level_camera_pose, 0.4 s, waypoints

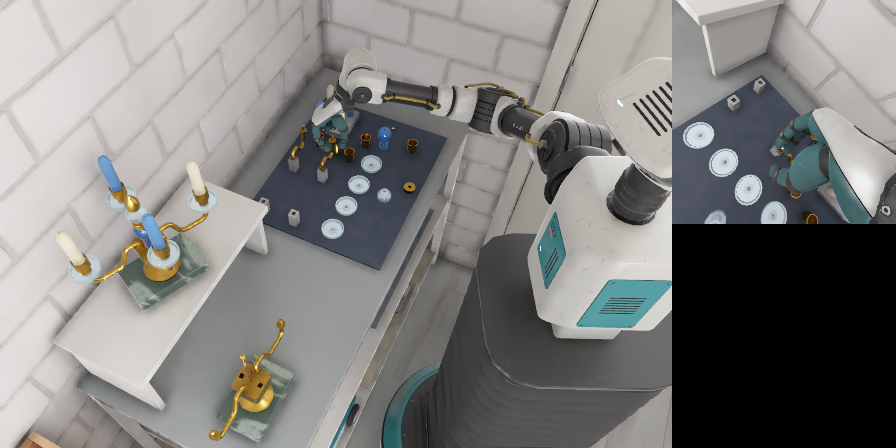R -13 1093 1016, 22 96 -19, -96 24 12, 22, tips 15 28 124, 23 66 125, 6 66 125, -10 40 66, -21 40 59. Base. Camera 1272, -1 82 58, 100 1 0
R497773504522596481404524512022t500500500i500500500m500500500r500500500l500500500 B500500500

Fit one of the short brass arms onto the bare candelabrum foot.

R489791515515598488411519542022
